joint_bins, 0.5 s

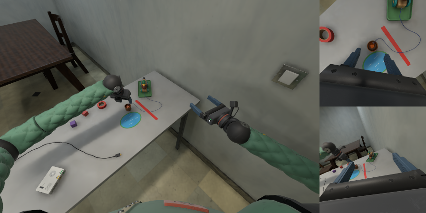R joints -11 58 -19 140 -20 -23 -108, 577 -232 1056, 87 48 -7, 47 -87 -11, 110. L joints 42 43 -55 112 -135 86 43, 739 186 913, 31 -6 -95, -20 -98 0, 68. Torso joints 795. Camera 137 -5 1551, 65 -3 -76, -5 -100 0

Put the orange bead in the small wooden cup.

128 128 128 128 128 128 128 255 134 133 134 142 137 141 133 174 128
